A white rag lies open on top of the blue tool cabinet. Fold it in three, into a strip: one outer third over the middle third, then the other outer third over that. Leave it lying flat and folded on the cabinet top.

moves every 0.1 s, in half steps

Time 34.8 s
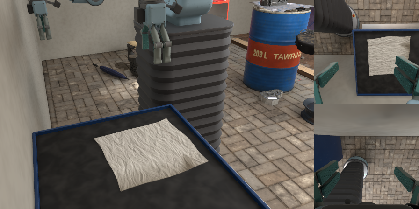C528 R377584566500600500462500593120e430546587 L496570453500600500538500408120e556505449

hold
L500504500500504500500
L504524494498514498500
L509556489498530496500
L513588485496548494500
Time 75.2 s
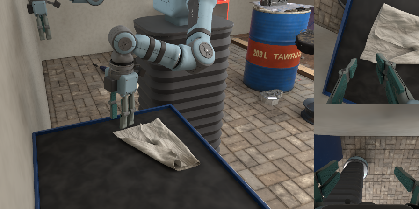C528 R377584566500600500462500593120e430546587 L472610436490599503578510439045e529573460

L494492504518412499500
L494498504516412499500
L494502505512416497500
L496502506506446498500
L500500502502480500500
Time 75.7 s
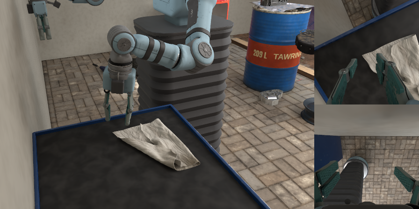C528 R377584566500600500462500593120e430546587 L470610437488599506599512501045e528573459

hold
L500500500
L500504500500502498475
L496524502493518491500
L490546505485534483500
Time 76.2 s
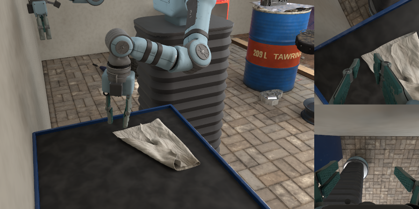C528 R377584566500600500462500593120e430546587 L470614437492600504599508492025e526574461

L489548507487526481500
L494538505493510485500
L498526502
L500516500
L502508500498500500500
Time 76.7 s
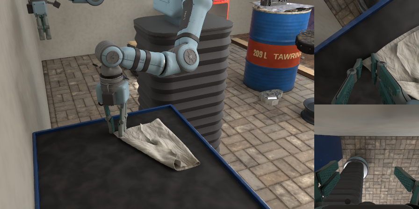C528 R377584566500600500462500593120e430546587 L468621438501600500599499484020e518579467

L502508500498500500490
L502510498500500500490
L502510498500500500491
L502510498500500500497
L502510498
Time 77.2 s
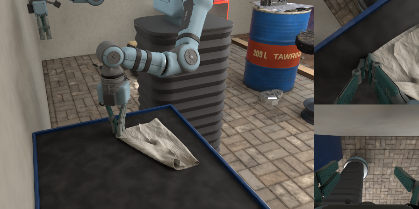C528 R377584566500600500462500593120e430546587 L469622438501600499599499484005e519579467

L502510498500500500495
hold
L502510498
hold
hold
L508476501501486512500
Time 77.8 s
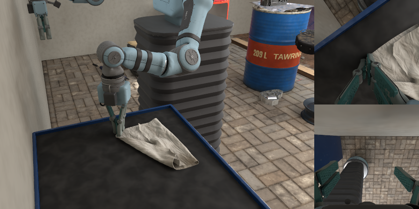C528 R377584566500600500462500593120e430546587 L469622438501600499599499484002e519579467

L516444503500472524500
L525434510504464522500
L535438519509456515500
L542450523510450503500
L546460526508446495500
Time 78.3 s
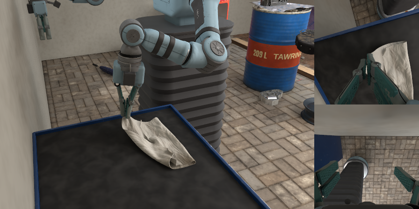C528 R377584566500600500462500593120e430545587 L477607441487599498597513520002e538571458

L548476526509442491500
L550488526507440491500
L552504526505440490500
L550518524505442490500
L544532522507446491500
